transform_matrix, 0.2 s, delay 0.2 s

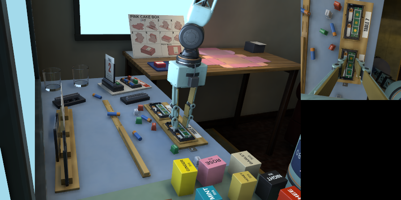R 576 -147 910, 0 0 -100, -95 -32 0, 34. Base. Camera 771 753 1402, -7 -91 -41, -100 5 7
matrix: 0.320 -0.947 0.000 0.576 -0.947 -0.320 -0.004 -0.147 0.003 0.001 -1.000 0.910; gripper: 0.034
base: 0.000 0.000 0.000

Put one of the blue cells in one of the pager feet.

matrix: 0.328 -0.945 0.000 0.578 -0.945 -0.328 -0.004 -0.146 0.003 0.001 -1.000 0.916; gripper: 0.025
